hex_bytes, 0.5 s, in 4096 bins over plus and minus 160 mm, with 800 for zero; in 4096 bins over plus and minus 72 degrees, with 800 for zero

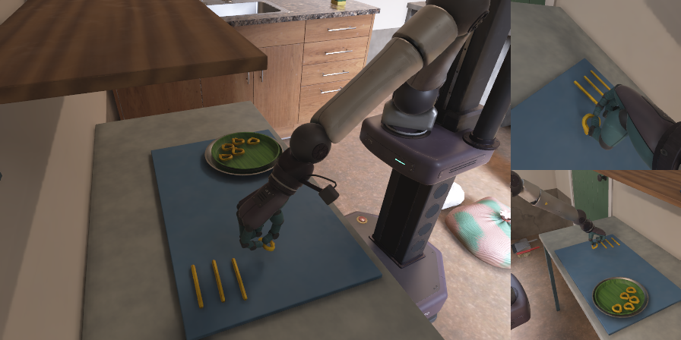R 6 536 469, 0 100 0, -88 0 -47, 0, tips 17 35 107, 19 50 107, 6 44 70, -10 41 62, -21 40 56. Base. Camera 586, 0 59 81, 100 1 0

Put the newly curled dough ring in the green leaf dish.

44F5FE7528067FB5CFFFF80A80C7FE800800800800800800800800800800800800800800800
